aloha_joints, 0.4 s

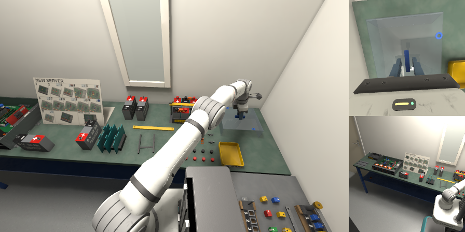R joints 131 69 38 -12 65 57, -486 -564 88, -24 2 -97, 7 100 0, 30. Torso joints 555. Base. Head -90 46. Camera -77 69 737, 0 -70 -72, -100 0 0
[2.285, 1.210, 0.668, -0.215, 1.129, 1.001, 0.27, 0.555, 0.000, 0.000, 0.000, -1.569, 0.800]

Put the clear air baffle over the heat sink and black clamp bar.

[2.285, 1.211, 0.665, -0.214, 1.130, 1.001, 0.06, 0.555, 0.000, 0.000, 0.001, -1.568, 0.800]
